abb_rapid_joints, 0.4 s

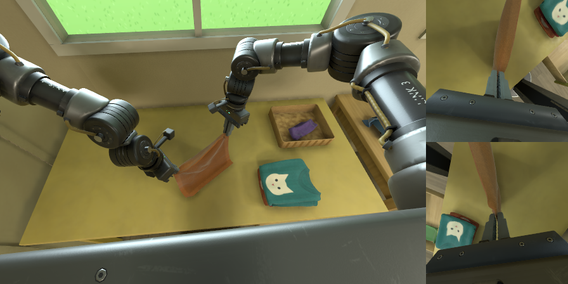R joints 90 16 -110 86 -65 12 37, 521 -103 1038, -14 15 -98, 83 56 -3, 5. L joints 96 20 -126 132 -43 -31 133, 385 97 1039, 18 -30 -94, -82 -57 3, 4. Torso joints 921. Base. Head -6 57. Camera 119 -8 1603, 54 -5 -84, -10 -100 0
T_ROB_R: MoveAbsJ [90.0,15.8,-109.6,85.9,-65.0,12.0,37.0], vmax, fine, tool0;
T_ROB_R: g_MoveTo 5.4;
T_ROB_L: MoveAbsJ [95.8,20.2,-126.1,131.9,-43.2,-31.3,133.0], vmax, fine, tool0;
T_ROB_L: g_MoveTo 3.8;
Set_torso [921.3];
Set_base [0.0,0.0,0.0];
Set_head [-5.7,57.4];

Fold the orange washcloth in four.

T_ROB_R: MoveAbsJ [88.1,9.9,-111.2,73.3,-62.9,14.7,31.3], vmax, fine, tool0;
T_ROB_R: g_MoveTo 6.9;
T_ROB_L: MoveAbsJ [93.6,26.0,-126.0,125.7,-41.1,-28.1,121.8], vmax, fine, tool0;
T_ROB_L: g_MoveTo 0.0;
Set_head [-5.6,57.3];
